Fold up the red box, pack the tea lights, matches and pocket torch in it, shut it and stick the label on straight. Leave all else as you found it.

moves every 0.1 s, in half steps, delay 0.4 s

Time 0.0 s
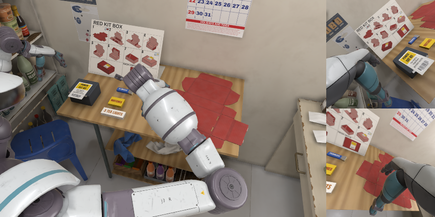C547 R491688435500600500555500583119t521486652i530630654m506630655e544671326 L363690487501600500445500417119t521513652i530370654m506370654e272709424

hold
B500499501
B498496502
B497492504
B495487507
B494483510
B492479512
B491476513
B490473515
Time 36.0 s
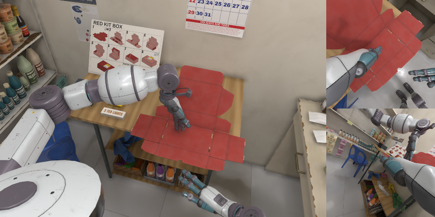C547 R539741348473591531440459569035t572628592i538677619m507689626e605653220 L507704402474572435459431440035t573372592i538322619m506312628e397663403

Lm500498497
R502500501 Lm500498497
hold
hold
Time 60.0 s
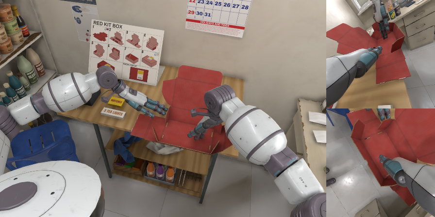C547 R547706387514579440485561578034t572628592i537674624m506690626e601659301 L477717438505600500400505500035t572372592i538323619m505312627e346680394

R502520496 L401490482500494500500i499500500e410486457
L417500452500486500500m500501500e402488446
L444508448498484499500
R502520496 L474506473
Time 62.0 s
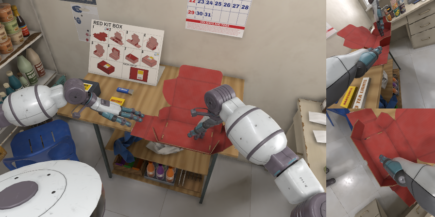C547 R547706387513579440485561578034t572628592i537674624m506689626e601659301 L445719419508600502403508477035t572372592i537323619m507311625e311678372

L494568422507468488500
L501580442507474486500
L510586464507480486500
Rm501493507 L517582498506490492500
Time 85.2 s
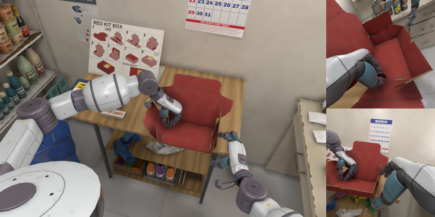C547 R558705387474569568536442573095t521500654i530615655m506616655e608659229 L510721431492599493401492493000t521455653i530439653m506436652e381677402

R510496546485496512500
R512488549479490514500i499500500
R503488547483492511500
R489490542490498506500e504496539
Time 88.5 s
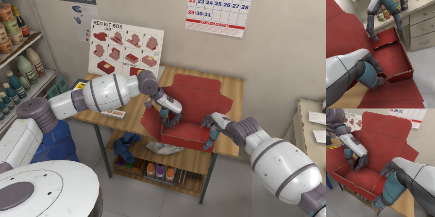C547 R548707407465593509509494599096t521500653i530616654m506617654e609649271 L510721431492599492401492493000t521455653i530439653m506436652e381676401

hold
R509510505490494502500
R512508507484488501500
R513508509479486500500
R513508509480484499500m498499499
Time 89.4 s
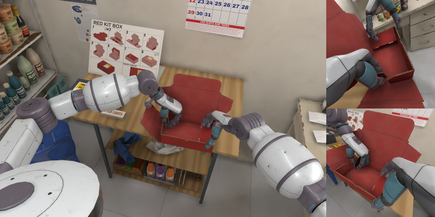C547 R549706407465594496498504600095t521500653i530616654m505616655e608648276 L510721431492599492401492493000t521455653i530439653m506436652e381676401

R511504510483468489500e483482554
R510506507489468490500
R512510507498468492500m500498501
R514516503504468493500m500498501
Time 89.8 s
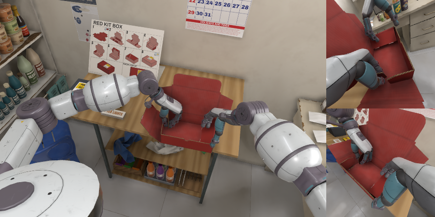C547 R552705407473594477478517596096t521500653i530616654m505617654e605646287 L510721431492599492401492493000t521455653i530439653m506436652e381677401

R514518503507466495500
R514518503509466496500
R513518505509466496500
R512518504509466496500m500498500e498508508
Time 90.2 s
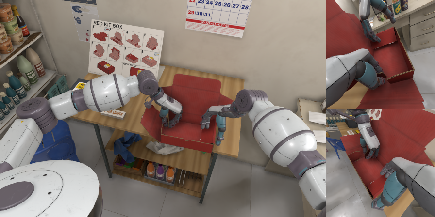C547 R554705408484594471460521589095t521500653i530616654m505616654e603645293 L510721431492599492401492493000t521455653i530439653m506436652e381676401

R513520505511466497500e498506508
R515520506512466499500m500499500e500508500
R515522506512466502500
R515524506513468505500
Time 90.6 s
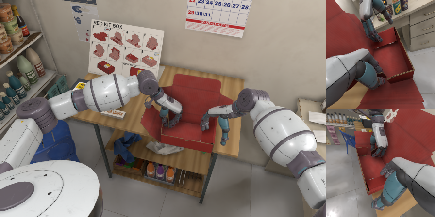C547 R556707407496597477437515576095t521500653i530616654m505615655e603648294 L510721431492599492401492493000t521455653i530439653m506436652e381677401

R514524507512468507500
R514524507514468507500
R513524509513468505500m501499500
R513524509513468505500
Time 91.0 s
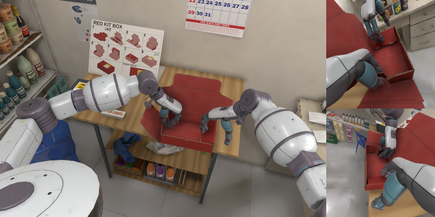C547 R558709408499599486421508561095t521500653i530616654m505615654e603651294 L510721431492599492401492493000t521455653i530439653m506436652e381676401

R513526514512466504500e492514523
R514528516508466502500m500499501
R509520514504478500500
R504514509
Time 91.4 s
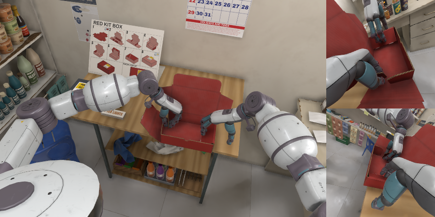C547 R560712409496600498408497538095t521500653i530616654m506616654e603656295 L510721431492599492401492493000t521455653i530439653m506436652e381676401

R504510505498500499500
Rm500498500
Ri500499501
hold
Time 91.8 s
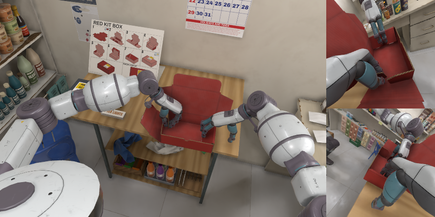C547 R562714411495600502403495523096t521500653i530616654m506616655e602658299 L510721431492599492401492493000t521455653i530439653m506436652e381677401

Rt502510500i500500501m500500499
Rt504528501
Rt502526502
Rt504532497i500501499
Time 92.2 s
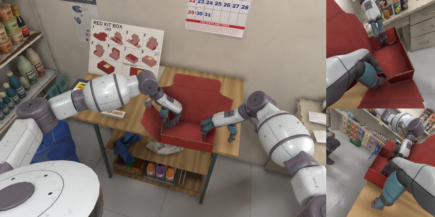C547 R562715411495600502403495523095t521500653i530616655m506616655e602658299 L510721431492599492401492493000t521455653i530439653m506436652e381677401

Rt504533493i500492500m500487500
Rt505532491i500487501m500485501
Rt505529489i500489501
Rt504525489i500493500
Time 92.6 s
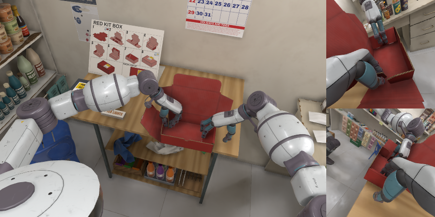C547 R562715411495600502403495523067t525530654i530617655m506617654e602658299 L510721431492599492401492493000t521455653i530439653m506436652e381677401

Rt504524489i500495500
Rt503525486i500495500
Rt502526484
Rt500527482
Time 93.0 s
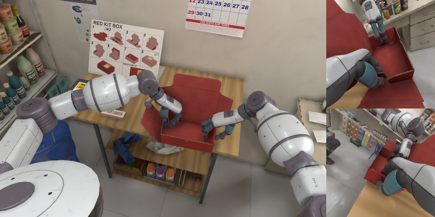C547 R562715411495600502403495523020t530565644i530606655m506605655e602658299 L510721431492599492401492493000t521456653i530439653m506436652e381677401

Ri500493500m500494499
R495504509499502502500m500493499
R497504510501502512500m500492499
R500506509504502522500
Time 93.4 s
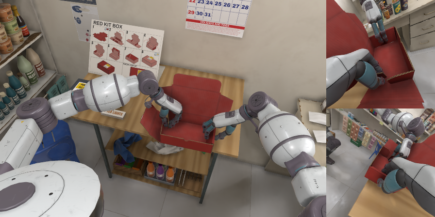C547 R563715410495600502403495523017t530570644i530608655m506608655e602658299 L510721431492599493401492493000t521456653i530439653m506436652e381677401

R500508509506500528500
R501508507506500528500
R501508507506502528500
R500506509506502528500e500520491
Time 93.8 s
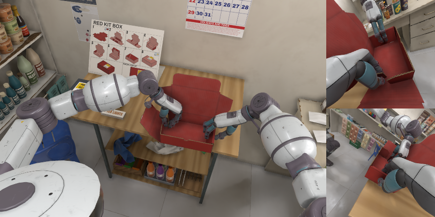C547 R563715410487599503404486523016t530572643i530608655m506608655e602660298 L510721431493599493401492493000t521456653i530439653m506436652e381677401

R500506509503502520500e499512497
hold
hold
hold
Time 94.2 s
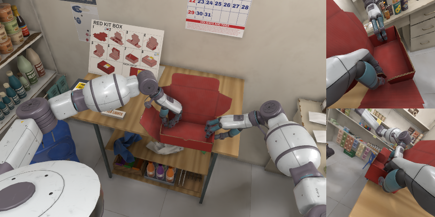C547 R564716410466594508409465521012t530577640i530609655m506609655e602666296 L510721431493599493401492493000t521456653i530439653m506437652e381677401

Rt503518481i500483499m500484499
Rt503520479i500481499
Rt503520480m500485499
Ri500485499m500487499
Ri500485500m500488499
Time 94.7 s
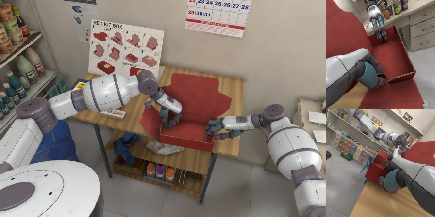C547 R564716410464593508409463521011t530577640i530608655m506609655e602667296 L510721431493599493401492493000t521456653i530439653m506437652e381677401

hold
hold
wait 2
R495502509496500486500
R495500509493500474500
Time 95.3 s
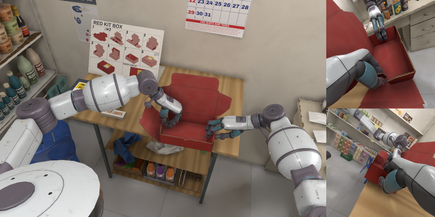C547 R564716410464593509410463521010t530575639i530606656m506606656e602667296 L510721431493599492401492493000t521456653i530439653m506437652e381677401

R495498509493500467500
R495502509491502466500
R495504509491502466500
R495504509489500465500e493460517
R495506509490500463500
